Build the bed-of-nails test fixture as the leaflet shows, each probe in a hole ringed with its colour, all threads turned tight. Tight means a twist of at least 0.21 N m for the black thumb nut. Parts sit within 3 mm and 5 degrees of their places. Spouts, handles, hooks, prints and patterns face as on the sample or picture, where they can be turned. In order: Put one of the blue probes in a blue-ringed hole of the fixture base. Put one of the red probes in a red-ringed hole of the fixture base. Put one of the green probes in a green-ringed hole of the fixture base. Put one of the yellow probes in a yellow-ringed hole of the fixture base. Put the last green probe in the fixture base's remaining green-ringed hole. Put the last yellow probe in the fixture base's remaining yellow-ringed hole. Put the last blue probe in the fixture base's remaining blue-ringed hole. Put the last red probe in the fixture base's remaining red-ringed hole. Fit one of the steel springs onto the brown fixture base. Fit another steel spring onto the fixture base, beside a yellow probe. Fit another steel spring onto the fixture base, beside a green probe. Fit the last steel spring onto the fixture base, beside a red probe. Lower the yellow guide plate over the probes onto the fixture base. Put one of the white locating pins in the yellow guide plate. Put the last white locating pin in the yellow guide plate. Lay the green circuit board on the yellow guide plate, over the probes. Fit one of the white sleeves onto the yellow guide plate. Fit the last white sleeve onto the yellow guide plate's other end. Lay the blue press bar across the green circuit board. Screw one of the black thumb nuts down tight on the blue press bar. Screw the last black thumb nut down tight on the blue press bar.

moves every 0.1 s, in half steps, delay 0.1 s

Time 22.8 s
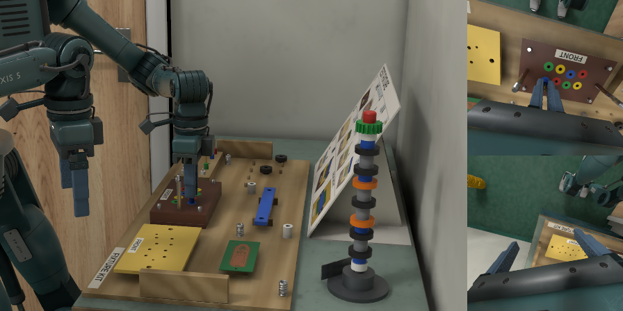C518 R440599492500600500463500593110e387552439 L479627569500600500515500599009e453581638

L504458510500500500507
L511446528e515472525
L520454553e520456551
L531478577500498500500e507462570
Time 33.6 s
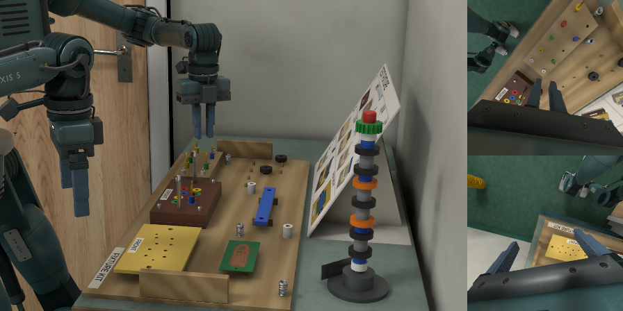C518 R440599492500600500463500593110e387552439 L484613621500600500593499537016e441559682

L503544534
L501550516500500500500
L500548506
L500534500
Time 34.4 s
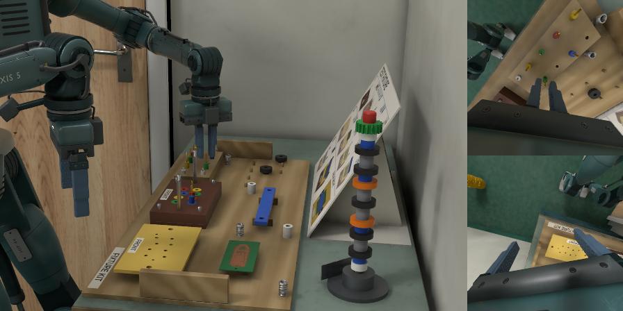C518 R440599492500600500463500593110e387552439 L484626626500600500593500537016e437562684

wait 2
L500508500
L502514498
L500516498
L500514500
hold
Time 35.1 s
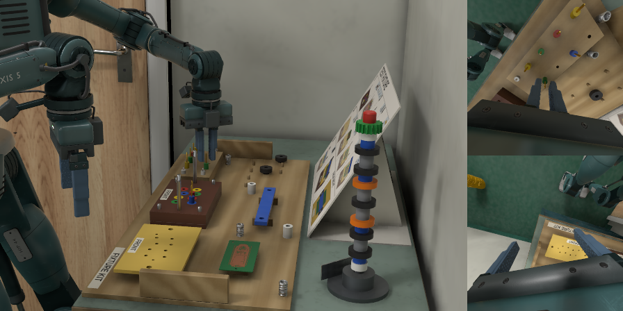C518 R440599492500600500463500593110e387552439 L484629626500600500593500537016e437563683

hold
L500500498498502500484
hold
L500500500500500500500
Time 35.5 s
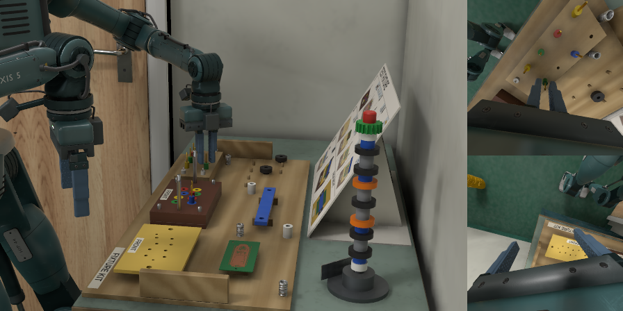C518 R440599492500600500463500593110e387552439 L484630625500600500593500536007e437563683

hold
hold
hold
L502482500
L502464498
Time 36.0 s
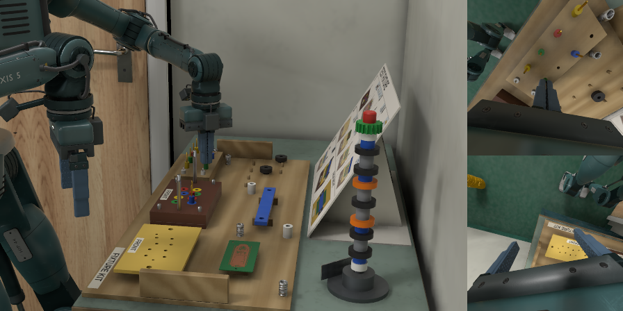C518 R440599492500600500463500593110e387552439 L484629625500600500593500537002e437562683

L503444482500502500500
L508434460500504500500
L513452431500510500500
L517480411502514500500
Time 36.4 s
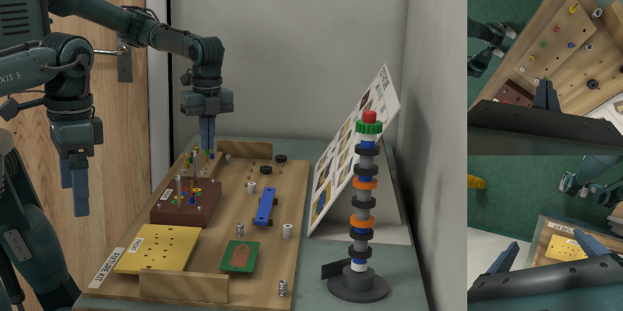C518 R440599492500600500463500593110e387552439 L486617619501600500594500534002e443562679

L514496403502516500500
L506498400500518500500
L490500402500518500500e541512430
L476502403498518500500
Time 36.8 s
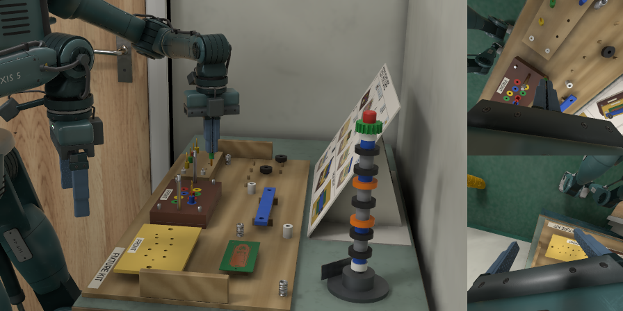C518 R440599492500600500463500593110e387552439 L488615597500600500598500522002e454566662

L469510417498514500500
L467516437500510500500
L479522463500506500500
L491524486
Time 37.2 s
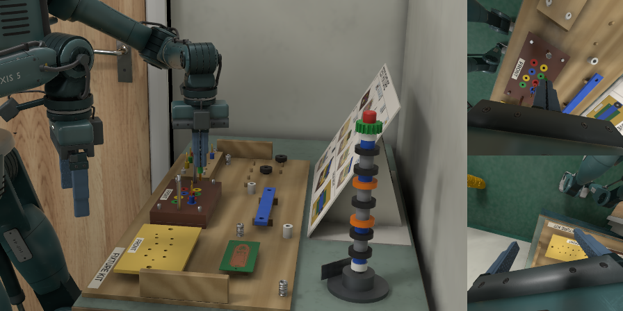C518 R440599492500600500463500593110e387552439 L481618581500600500599500512002e457570651

L498518498
L500510500
R500500500
L500502500
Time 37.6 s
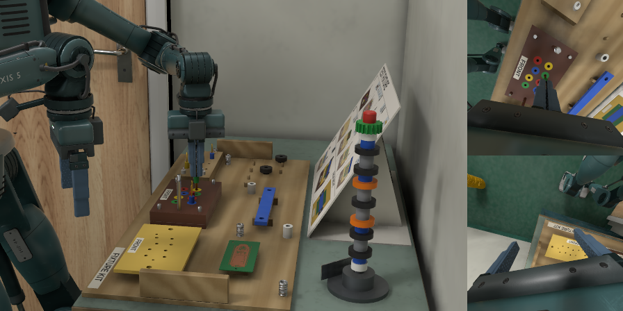C518 R440599492500600500463500593110e387552439 L481621580500600500599500512002e456571651

hold
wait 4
L500502500
L500506500
L500508500
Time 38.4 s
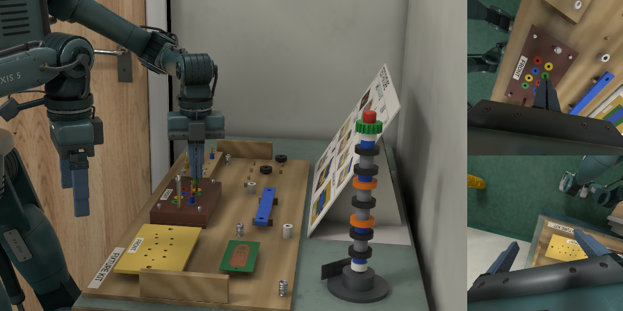C518 R440599492500600500463500593110e387552439 L481622580500600500599500512002e456571651

L500508500
L500510500
L500510500
L500510500
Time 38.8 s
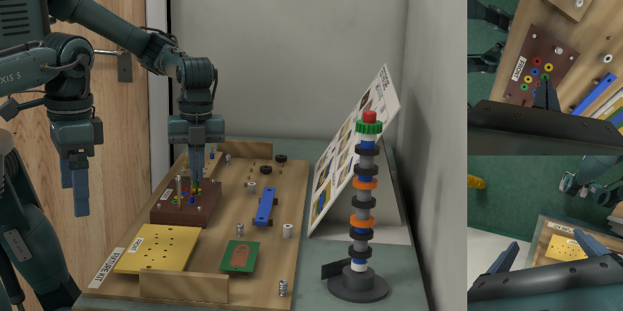C518 R440599492500600500463500593110e387552439 L481624580500600500599500512002e456572651

L500512500
L500512500
L500514500
L500514500
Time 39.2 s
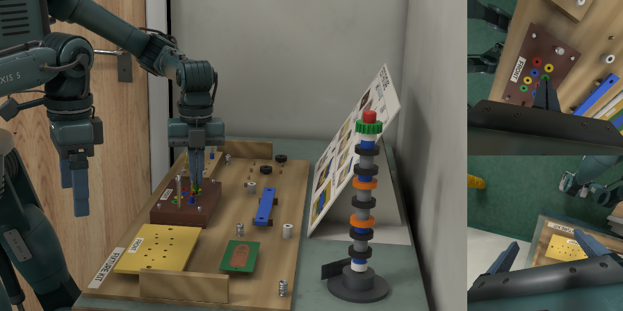C518 R440599492500600500463500593110e387552439 L481626580500600500599500512002e456572651

L500514500
L500514500
L500514500
hold
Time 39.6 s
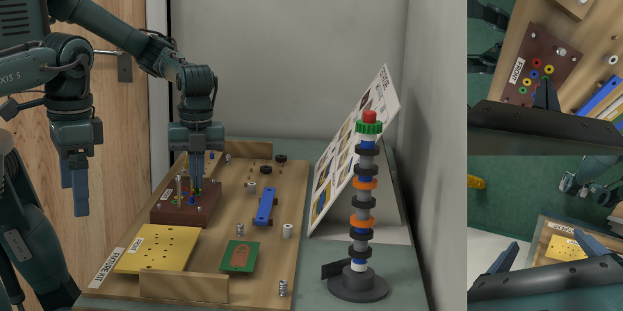C518 R440599492500600500463500593110e387552439 L481628580500600500599500512002e455573651

L500502500
L500500500
hold
hold
L500500500500500500510
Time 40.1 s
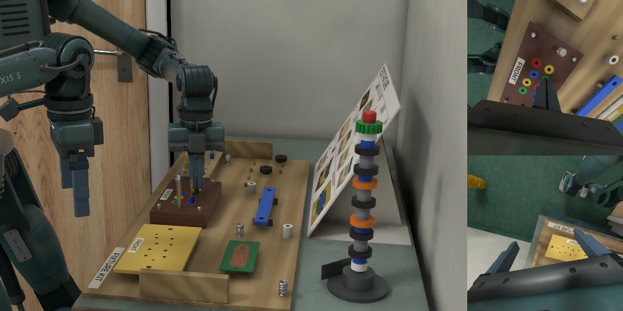C518 R440599492500600500463500593110e387552439 L481628580500600500599500512002e455573651

L500500500500500500508
hold
hold
L500490500
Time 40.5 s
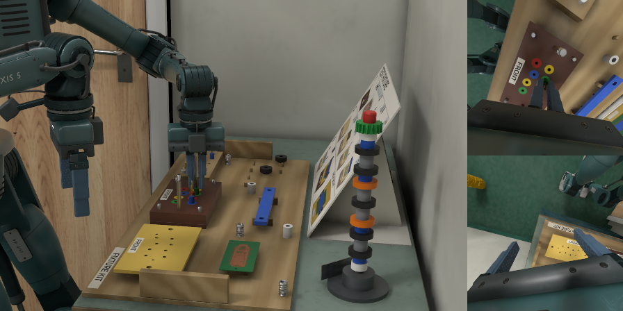C518 R440599492500600500463500593110e387552439 L481628580500600500599500512009e455573651

L500476500
L496464506500500500507
L489458514
L475468533
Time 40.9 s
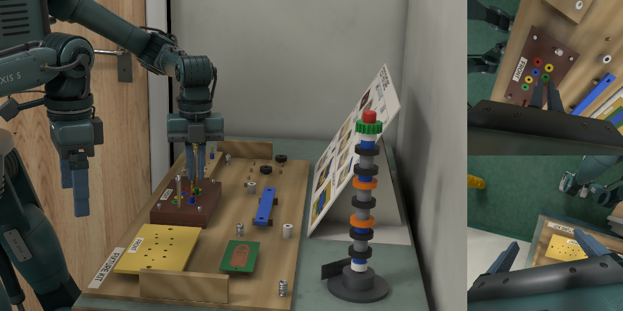C518 R440599492500600500463500593110e387552439 L479620582500600500599500512016e456571653

L460486558
L455498576
L464500590
L480500595
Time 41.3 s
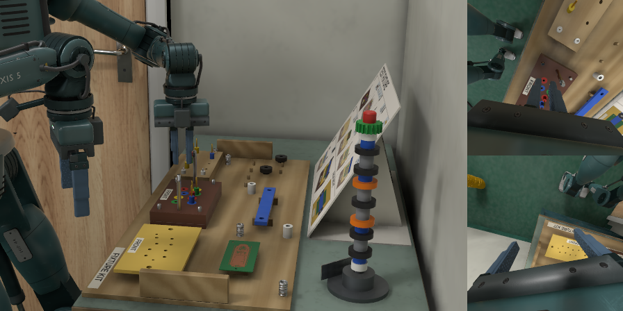C518 R440599492500600500463500593110e387552439 L471618597500600500599500512016e448568669

L498500598
L510500598
L512502596
L511510582
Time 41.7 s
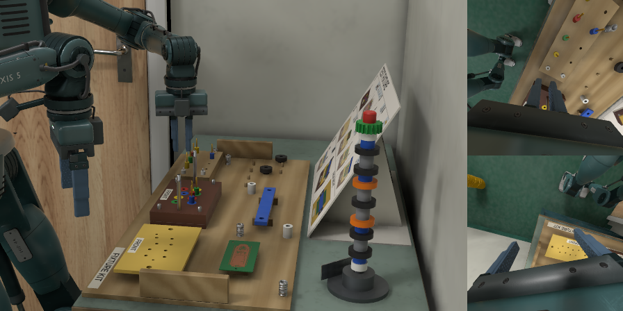C518 R440599492500600500463500593110e387552439 L472619619500600500599500512016e437559685

L508526556
L505536534
L503532514
L500522502
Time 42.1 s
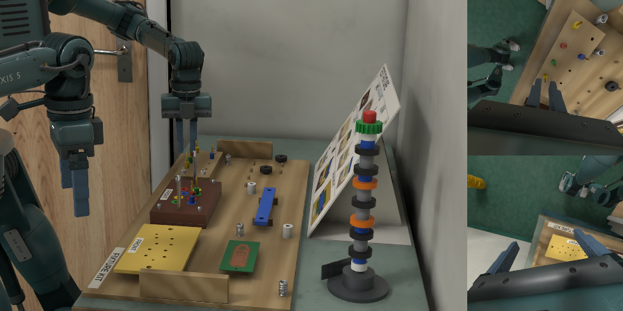C518 R440599492500600500463500593110e387552439 L473625628500600500599500512016e432558689

hold
hold
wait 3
L500508500
L500516500
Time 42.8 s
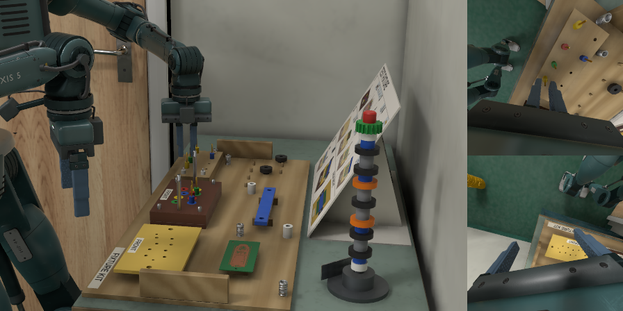C518 R440599492500600500463500593110e387552439 L473626627500600500599500512016e432559689

L500516500500500498500
L502512500
L500508500
hold
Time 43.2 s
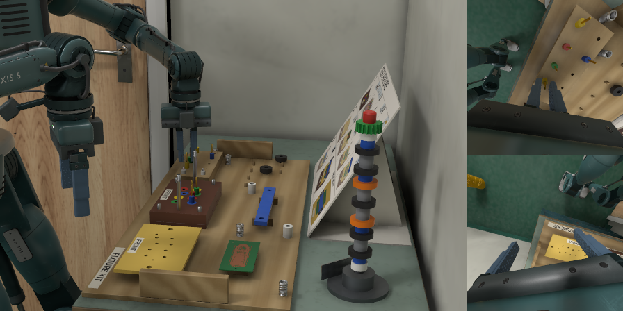C518 R440599492500600500463500593110e387552439 L473629627501600500599499512016e432560688

hold
L500500500500500500484
hold
hold
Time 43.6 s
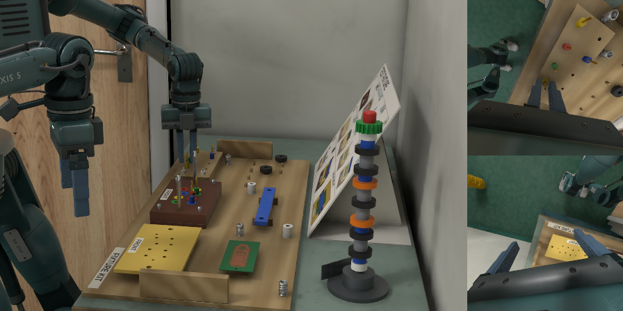C518 R440599492500600500463500593110e387552439 L473630627501600500599499512003e432560688

hold
hold
hold
L500482500
L500462500
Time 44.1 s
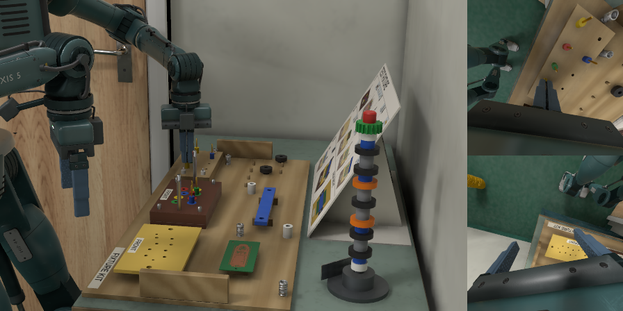C518 R440599492500600500463500593110e387552439 L473629627501600500599499512002e432559689

L500450494
L497448482
L494466452e529504481
L491488422
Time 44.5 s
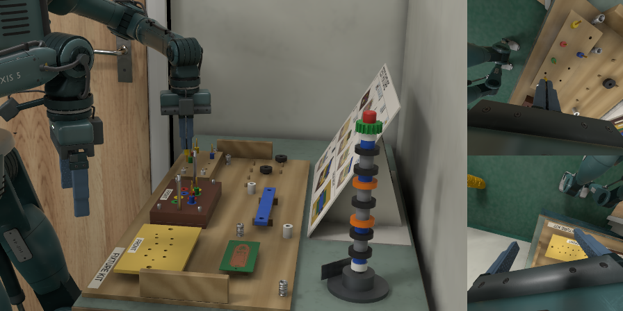C518 R440599492500600500463500593110e387552439 L473619624501600500599499512002e435557687

L488498406
L490500400
L504500400
L520500403
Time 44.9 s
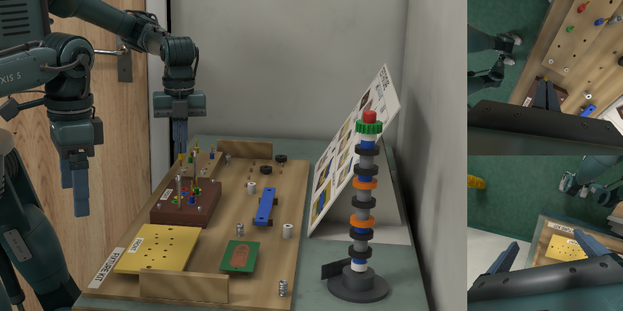C518 R440599492500600500463500593110e387552439 L471618603501600500599499512002e447567672

L539502420
L550504442498500500500
L537510467
L519516485
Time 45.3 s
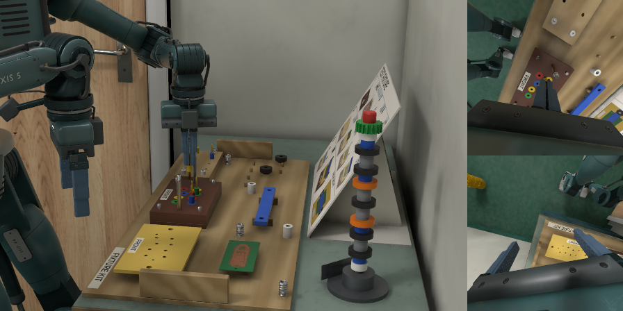C518 R440599492500600500463500593110e387552439 L480619587500600500599500512002e454570658

L506514496
L502510500
hold
L500502500
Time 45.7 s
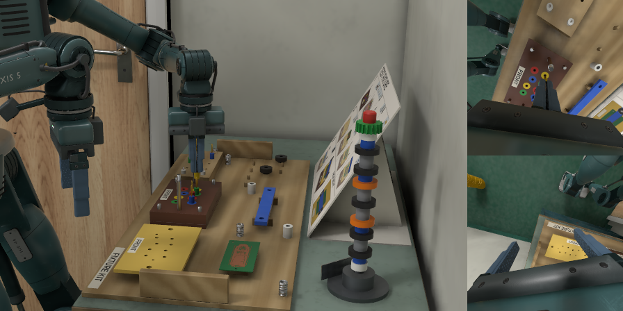C518 R440599492500600500463500593110e387552439 L481622587500600499599500512002e454570657

hold
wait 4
L500502500
L498506500
L498510500
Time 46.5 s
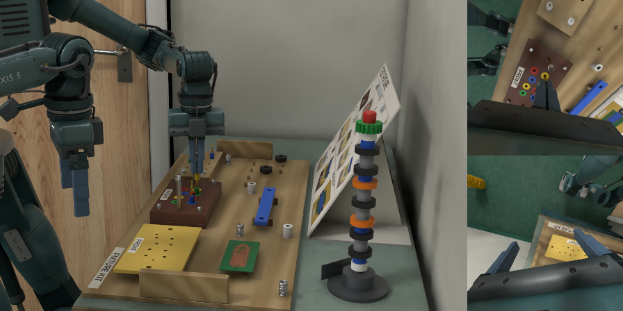C518 R440599492500600500463500593110e387552439 L481622587500600499599500512002e454571657

L500510500
L500510500
L500510500
L500510500
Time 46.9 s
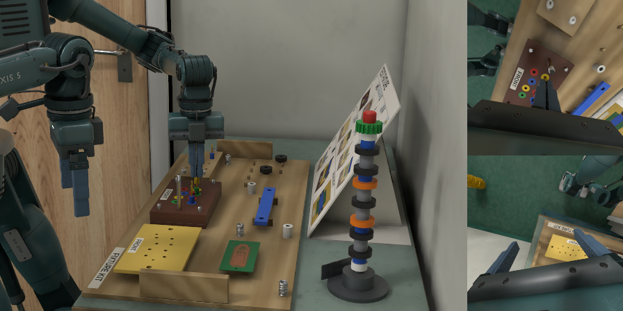C518 R440599492500600500463500593110e387552439 L481624587501600499599500512002e453571657

L498510500
L498512500
L500514500
L500514500
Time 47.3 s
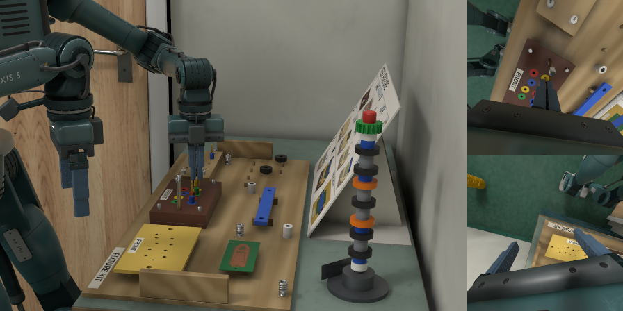C518 R440599492500600500463500593110e387552439 L481626587501600499599499512002e453572657

L500514500
L498514500
L498514500
hold
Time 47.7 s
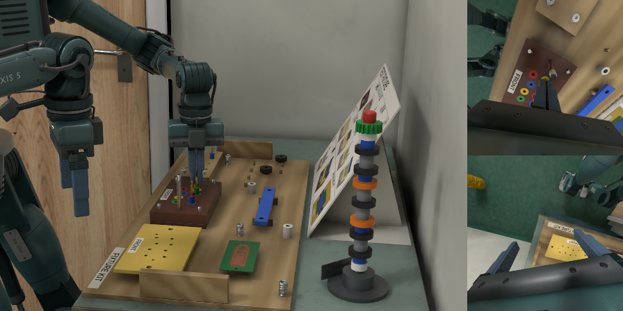C518 R440599492500600500463500593110e387552439 L481628587501600499599499512002e453573657

L500504500
L500500500
hold
hold
L500500500500500500510
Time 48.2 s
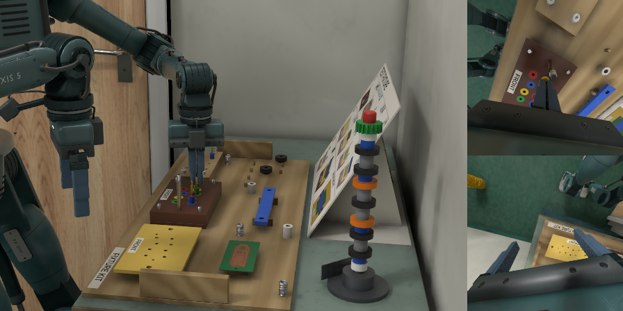C518 R440599492500600500463500593110e387552439 L481628587501600499599500512002e453573657

L500500500500500500508
hold
hold
L500492500
L500476500
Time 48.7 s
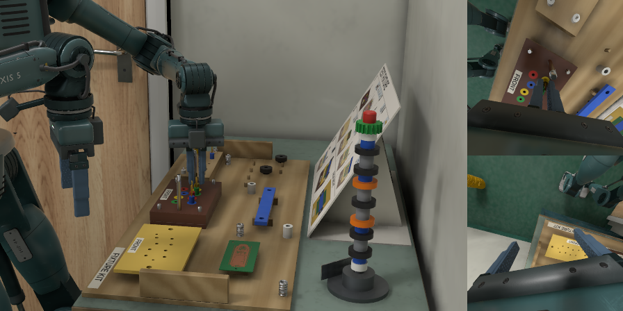C518 R440599492500600500463500593110e387552439 L480627587500600499599500512010e453572657

L500452504
L499428514
L495428534500500500506
L492450562
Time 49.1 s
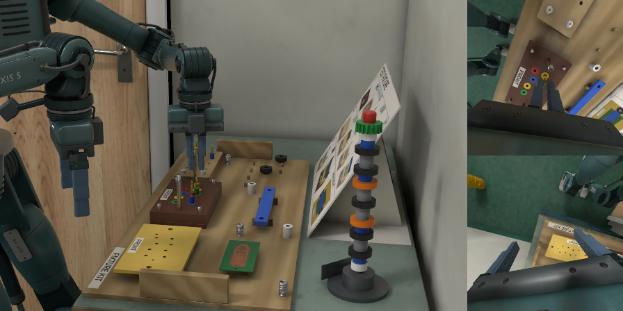C518 R440599492500600500463500593110e387552439 L480615589501600499599499512010e454567661

L489472586
L488492595502500502500
L488500597
L490502596
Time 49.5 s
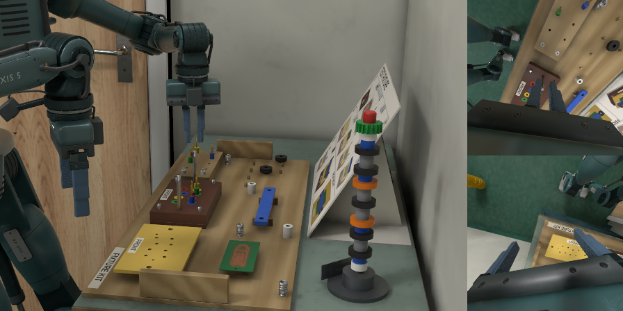C518 R440599492500600500463500593110e387552439 L478610608501600500599499512016e445561678

L490506596
L490512594
L489524580
L492536558
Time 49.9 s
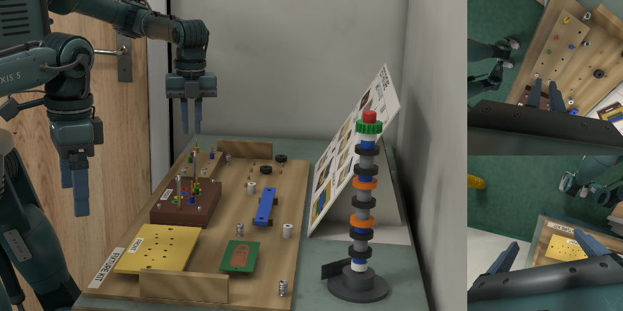C518 R440599492500600500463500593110e387552439 L476612629501600500599499512016e431553691

L496546538500500500500
L497550524
L499546514
L500536506
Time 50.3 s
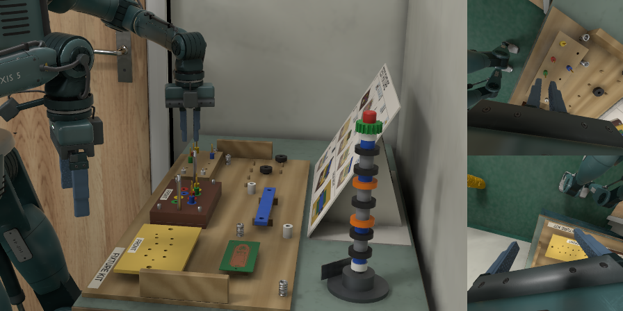C518 R440599492500600500463500593110e387552439 L475623637500600500599500512016e427553693

L500520500
hold
hold
L500500500
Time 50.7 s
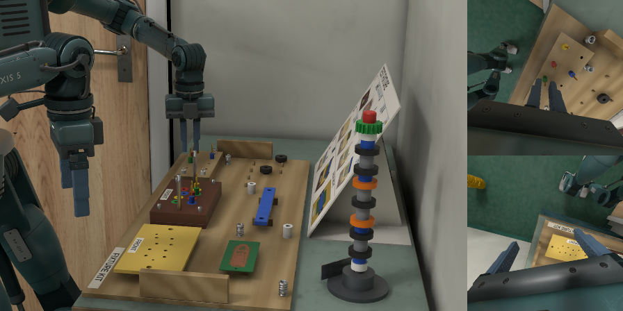C518 R440599492500600500463500593110e387552439 L475626637501600500599499512016e427554693

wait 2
L500508500e504496500
L500516500
L500516500
L500514500
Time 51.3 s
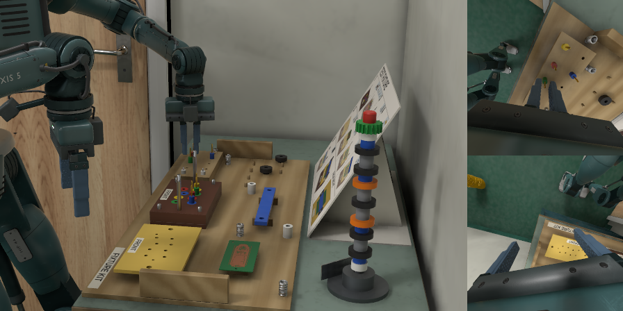C518 R440599492500600500463500593110e387552439 L475629637500600500599500512016e428555693

L500508500
hold
hold
L500500500500500500484
hold
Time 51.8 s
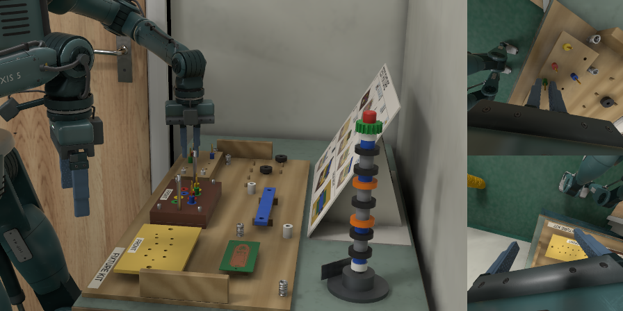C518 R440599492500600500463500593110e387552439 L475630637501600500599499512016e428555692

hold
hold
hold
hold
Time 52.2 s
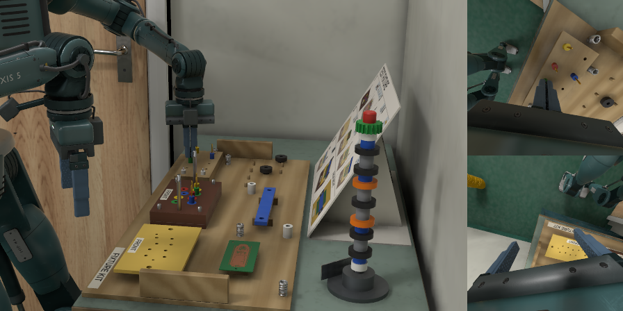C518 R440599492500600500463500593110e387552439 L475630637500600500599500512002e428555692

L500482500
L500464498
L500452494
L499448484
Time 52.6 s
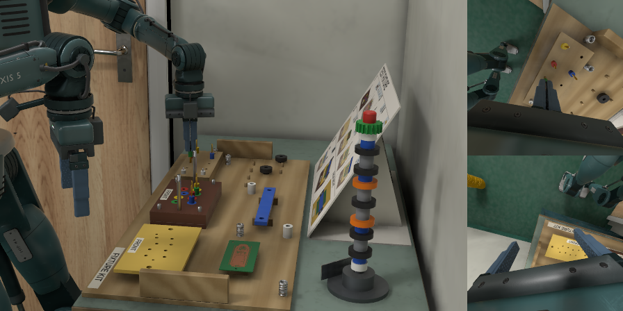C518 R440599492500600500463500593110e387552439 L475621636501600500599499512002e428553693

L498464454
L497486422
L496498406
L494500400
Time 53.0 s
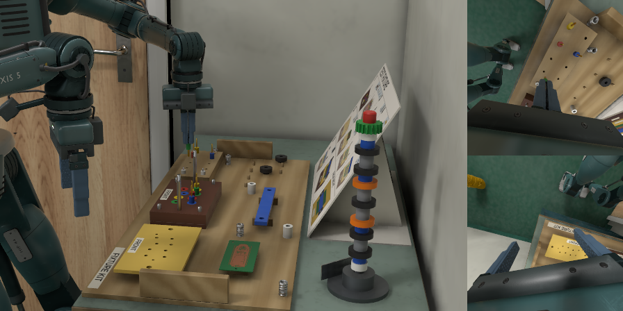C518 R440599492500600500463500593110e387552439 L474618621500600500599500512002e436559686

L494500398
L494502398
L494502398
L494500398
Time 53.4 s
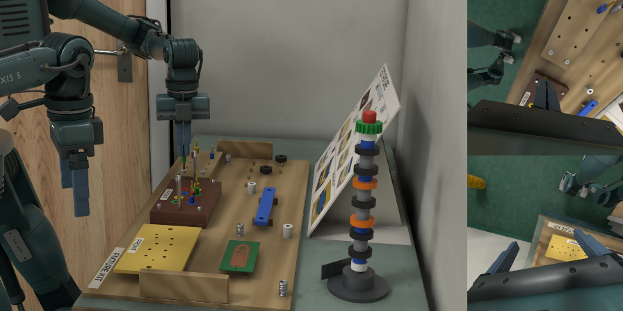C518 R440599492500600500463500593110e387552439 L472618599500600500599500512002e447569669

L494500398e543522412
L494500402
L496500408
L497502422
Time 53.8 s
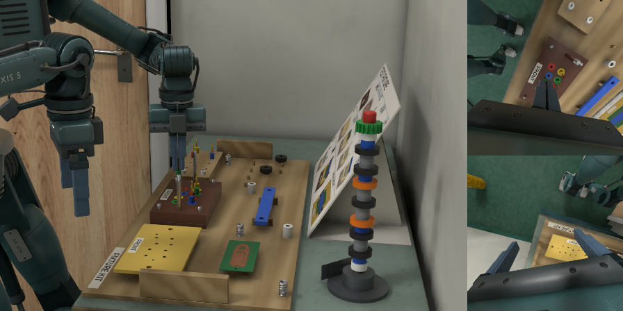C518 R440599492500600500463500593110e387552439 L471618577500600500599500512002e456573650

L498508450
L499516478
L500516494
L500510498
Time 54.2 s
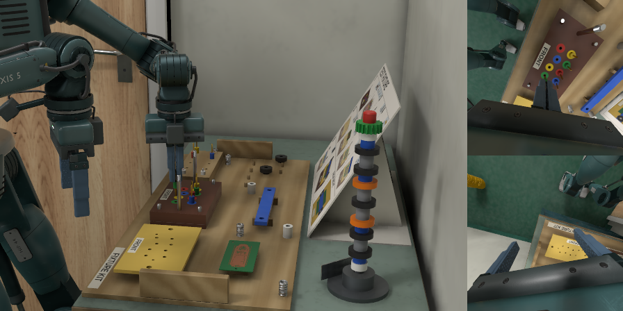C518 R440599492500600500463500593110e387552439 L471621570500600500599500512002e456575643

hold
L500502500
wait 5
L500502500
L498506502
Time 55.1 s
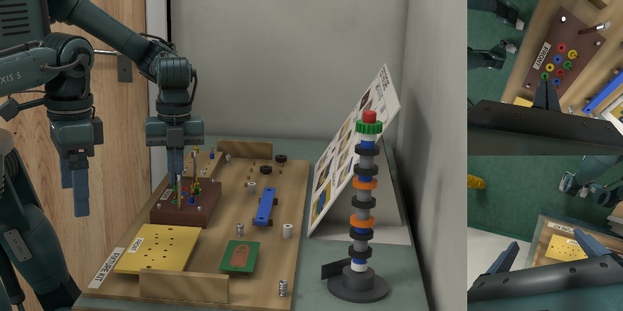C518 R440599492500600500463500593110e387552439 L471622570500600500599500512002e456575643

L498510502
L500510500
L500510500
L500510500
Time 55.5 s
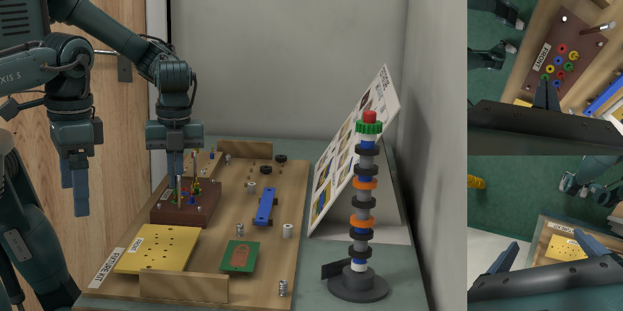C518 R440599492500600500463500593110e387552439 L471624570500600500599500512002e456576643

L500510500
L500512500
L500514500
L500514500
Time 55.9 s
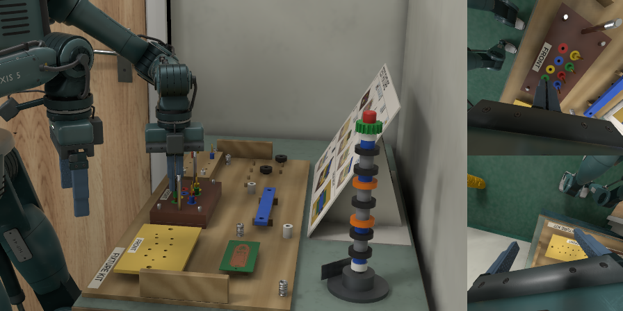C518 R440599492500600500463500593110e387552439 L471625570500600500599500512002e455576643

L498514502
L500516502
L500516500
L500516500
